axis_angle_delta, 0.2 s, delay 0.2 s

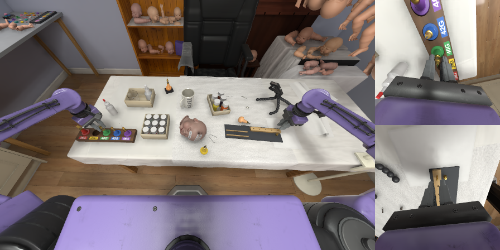R 475 -516 69, 0 1 -100, -100 1 0, 14. L 457 456 90, 0 0 -100, -85 52 0, 18. Base. Head 0 58. Camera 119 0 651, 53 0 -85, 0 -100 0

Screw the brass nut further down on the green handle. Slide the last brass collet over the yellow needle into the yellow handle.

right position: 0.0 0.0 -0.1; rotation: -1.00 0.06 -0.04 0.5
left position: -0.1 0.0 -0.1; rotation: 0.00 0.00 1.00 40.7
base: 0.0 0.0 0.0
head: -0.1 -0.1
